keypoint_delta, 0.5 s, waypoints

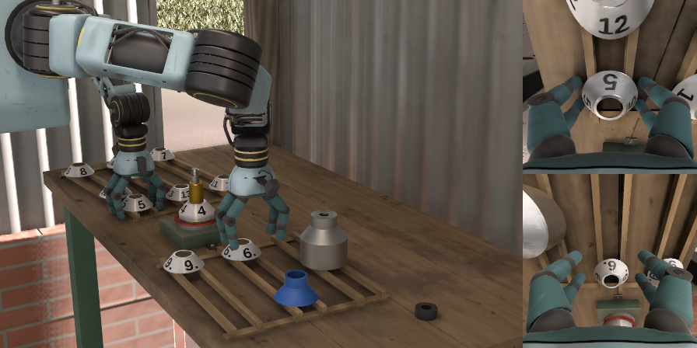R -25 529 1348, 0 100 0, -89 0 -45, 75, tips 19 -45 131, 19 46 131, -19 46 131, -19 -46 131. L -285 584 1664, 0 100 0, 82 0 57, 75, tips 19 46 131, 19 -46 131, -19 -46 131, -19 46 131. Base. Camera 599, -1 29 96, 100 2 0

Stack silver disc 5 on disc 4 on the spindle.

R500500500504500502496500498t500500500i500500500m500499500r500500500 L500499500492500493509500505t500495500i500505500m500504500r500496500 B500500500
